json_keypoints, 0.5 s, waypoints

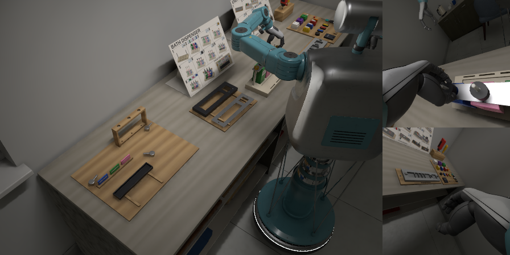R 519 -251 224, 0 0 -100, 100 -1 0, 35, tips 15 22 124, 24 72 125, 7 72 125. L 567 224 164, 0 0 -100, -13 99 0, 24, tips 17 -27 124, 24 -66 125, 5 -66 125. Base. Camera -1045 505 1139, 69 8 -72, 12 -99 1
{"right": {"points": [518.5, -250.5, 344.1, 491.0, -250.3, 224.1, 546.1, -250.8, 224.1], "thumb": [14.7, 21.6, 124.0], "index": [24.1, 71.6, 125.5], "middle": [6.6, 71.9, 124.9]}, "left": {"points": [567.4, 223.6, 284.4, 564.4, 245.4, 164.4, 570.0, 201.9, 164.4], "thumb": [16.7, -27.5, 124.1], "index": [24.1, -66.2, 125.4], "middle": [5.3, -66.5, 125.2]}, "base": [0.0, 0.0, 0.000]}

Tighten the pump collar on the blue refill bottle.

{"right": {"points": [518.7, -250.7, 343.8, 491.0, -250.5, 223.9, 546.4, -251.1, 223.8], "thumb": [14.8, 21.7, 124.0], "index": [24.5, 72.0, 125.5], "middle": [6.7, 71.9, 124.8]}, "left": {"points": [568.0, 222.6, 284.1, 574.0, 236.0, 164.1, 561.8, 209.6, 164.0], "thumb": [15.7, -54.2, 115.1], "index": [22.0, -52.3, 121.2], "middle": [5.3, -53.0, 120.0]}}
